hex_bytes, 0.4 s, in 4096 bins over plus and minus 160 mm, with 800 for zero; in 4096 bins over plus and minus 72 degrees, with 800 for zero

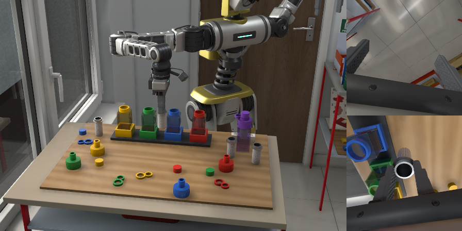R -42 670 1517, 0 100 0, -13 0 -99, 30. L 640 392 1885, 0 100 0, 88 0 48, 110. Base. Camera 847, 0 42 91, 100 0 0

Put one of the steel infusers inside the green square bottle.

5FE55654B807803816C3C800800800800800800000800800800
